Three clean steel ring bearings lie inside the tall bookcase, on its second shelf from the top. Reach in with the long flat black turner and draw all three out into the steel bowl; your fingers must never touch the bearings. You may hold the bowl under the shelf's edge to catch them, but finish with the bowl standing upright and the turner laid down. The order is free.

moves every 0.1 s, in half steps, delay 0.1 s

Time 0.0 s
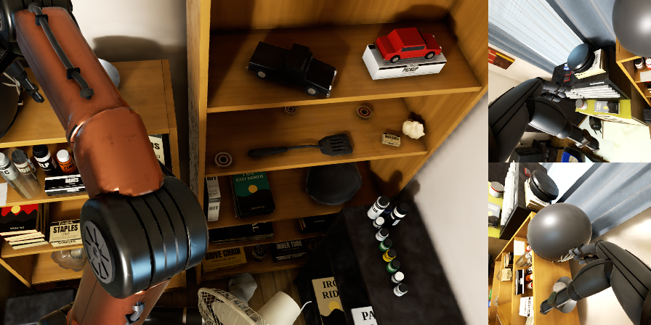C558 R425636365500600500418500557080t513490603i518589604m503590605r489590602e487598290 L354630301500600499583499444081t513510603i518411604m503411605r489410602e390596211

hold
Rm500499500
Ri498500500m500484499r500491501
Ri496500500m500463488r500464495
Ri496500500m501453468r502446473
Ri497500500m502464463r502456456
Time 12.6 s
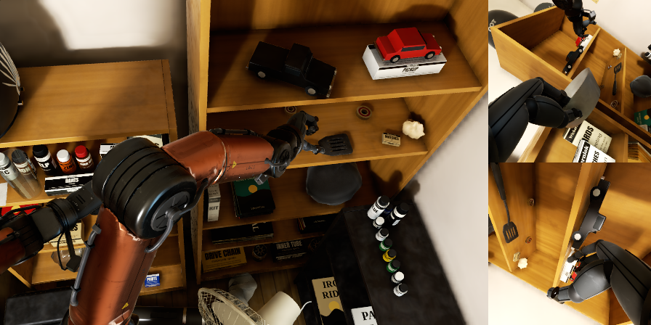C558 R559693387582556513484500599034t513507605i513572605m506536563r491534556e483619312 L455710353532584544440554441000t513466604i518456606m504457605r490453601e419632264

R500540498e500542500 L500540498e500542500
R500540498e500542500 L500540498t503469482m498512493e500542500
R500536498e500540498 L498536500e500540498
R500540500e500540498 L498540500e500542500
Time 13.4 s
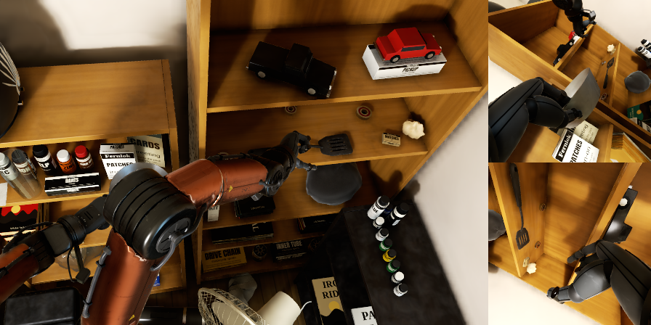C558 R559711387582556513484500599034t513507605i513572605m506536563r491534556e483638312 L455728353532584544440554441000t513466604i518456606m501458605r490453601e419651264

R500540498e500540500 L500538498m503506497e498540500
R500538500e500540500 L500536498m502508496r501503499e498538498
R502538498e500540498 L500536500m500510494e500540498
R500540498e500542500 L500540500e500542500
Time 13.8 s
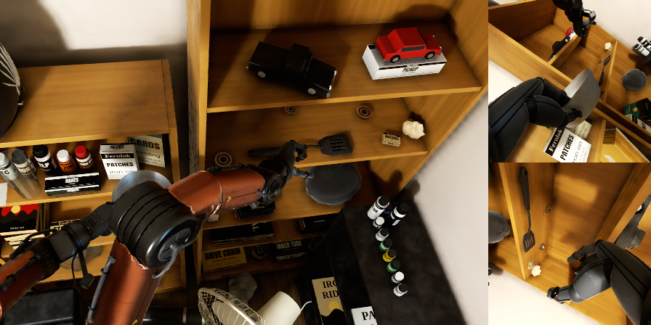C558 R559720386582556513484500599034t513507605i513572605m506536563r491534556e483647312 L455737353532584544440554441000t513466604i518456606m505457605r490453601e419659264

R500540500e500542500 L500540500e500542500
R500542500e500542500 L500542498m498512493e500542500
R500542500e500542500 L500540498e500542500
R500542500e500542500 L500542498e500542500
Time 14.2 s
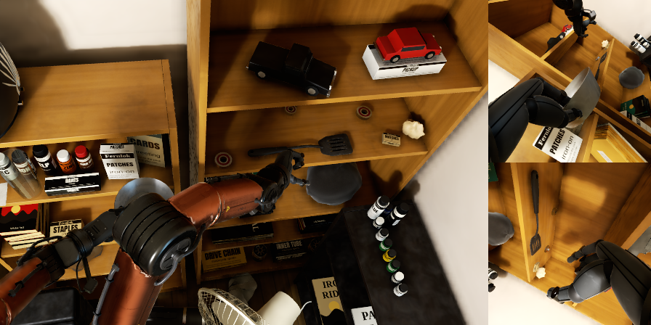C558 R559729387582556513484500599034t513507605i513572605m506536563r491534556e483656312 L455746353532584544440554441000t514466604i518457606m504457605r490453601e419669264

R500540498e500542500 L500540500m500510494e500542500
R500540498e500540500 L500540500e500542500
R498538500e500540500 L500538500m501508495e500540500
R500536500e500540498 L500538498e500540500
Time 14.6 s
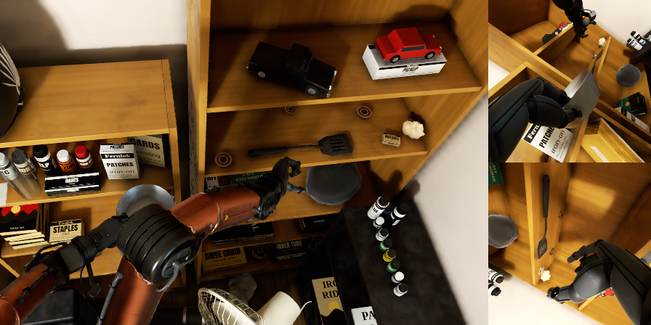C558 R559738386582556513484500599034t513507605i513572605m506536563r491534556e483665312 L455755353532584544440554441000t513466604i518457606m503458605r490454601e419678264

R500540500e500542500 L500540498e500542500
R500542498e500542500 L500540500e500542500
R498540500e500540500 L500538500m500510495e500540500
R500538498e500540500 L498538500e500540500
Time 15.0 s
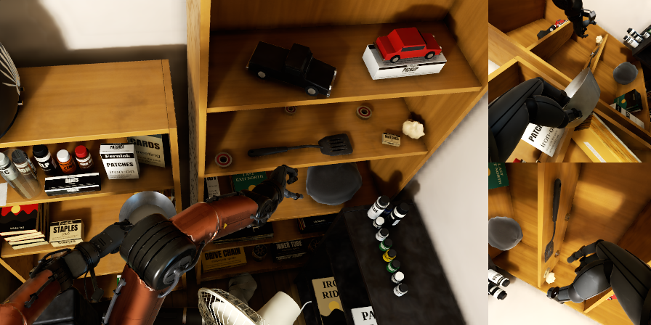C558 R559747387582556513484500599034t513507605i513572605m506536563r491534556e483674312 L455764353532584544440554441000t513466604i518457606m503457605r490453601e419687264

R500538498e500540500 L498538498e500540500
R500534500e500538498 L500534498m502507496e500538498
R500528500e499538494 L502528500e497534494
R500520500e499528494 L500520500e498526496
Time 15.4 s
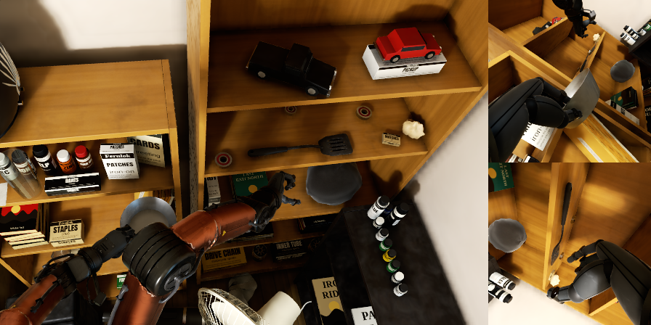C558 R559755387582556513484500599034t513507605i513572605m506536563r491534556e483682311 L455772353532584544440554441000t513466604i518456606m502457605r490454601e419695264

R500512498e500516498 L498510498e500514498
hold
hold
R500502500
